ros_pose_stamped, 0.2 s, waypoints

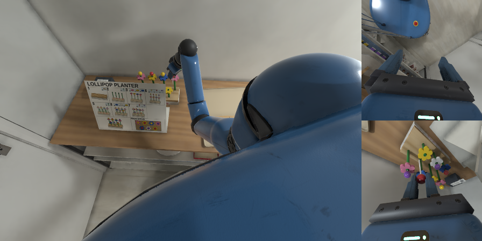R 608 -349 242, 45 9 -89, -20 98 0, 23. L 138 215 44, 0 0 -100, 0 100 0, 94. Base. Camera 85 -38 794, 41 -29 -87, -58 -82 0
right_pose: {position: {x: 0.6076, y: -0.3492, z: 0.2417}, orientation: {x: -0.097, y: 0.966, z: 0.024, w: 0.238}}
right_gripper: {position: 0.0226}
left_pose: {position: {x: 0.1377, y: 0.2150, z: 0.0436}, orientation: {x: -0.001, y: -1.000, z: 0.000, w: 0.001}}
left_gripper: {position: 0.0940}
base: {forward: 0.0000, left: 0.0000, turn_left: 0.000}

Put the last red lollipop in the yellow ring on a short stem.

right_pose: {position: {x: 0.6264, y: -0.3285, z: 0.2267}, orientation: {x: -0.139, y: 0.961, z: 0.034, w: 0.237}}
right_gripper: {position: 0.0000}
left_pose: {position: {x: 0.1375, y: 0.2149, z: 0.0436}, orientation: {x: -0.001, y: -1.000, z: 0.001, w: 0.001}}
base: {forward: -0.0001, left: -0.0001, turn_left: 0.000}
